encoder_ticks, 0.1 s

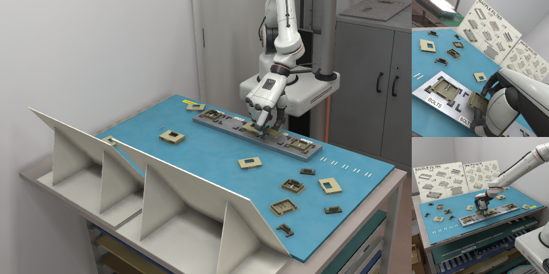R joints -41 1 133 -69 32 83, 479 263 50, 3 0 -100, 100 0 3, 23, tips 24 36 155, 24 97 156, 9 64 89, -14 61 79, -31 59 72. Torso joints 427. Base. Camera 1700 1137 904, -63 -60 -50, -66 75 -7
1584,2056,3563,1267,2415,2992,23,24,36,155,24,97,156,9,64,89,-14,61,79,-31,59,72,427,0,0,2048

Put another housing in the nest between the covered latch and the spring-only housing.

1586,2062,3565,1255,2410,3009,8,24,41,153,25,92,155,9,63,90,-14,61,79,-30,59,72,428,0,0,2048
